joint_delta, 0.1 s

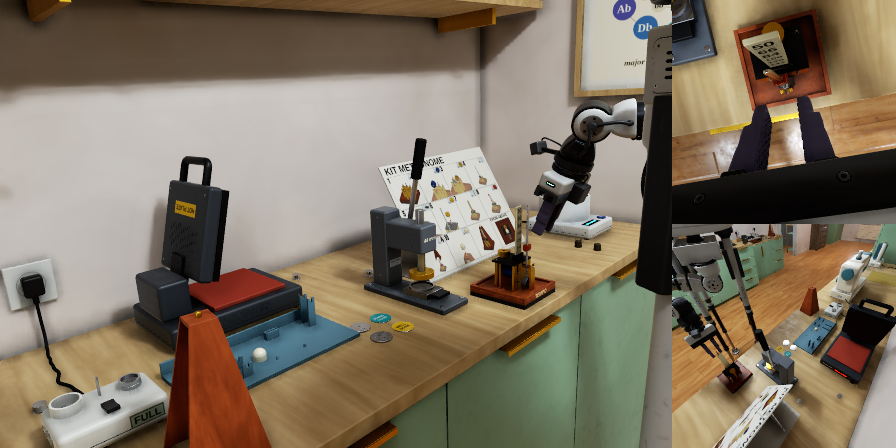R joints 86 99 -85 135 -89 66 24, 636 -64 160, 35 17 -92, 46 -89 1, 25. Torso joints 635. Camera -248 562 446, 95 -22 -24, -24 -97 -7

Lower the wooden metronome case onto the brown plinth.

R499500500501500500501500
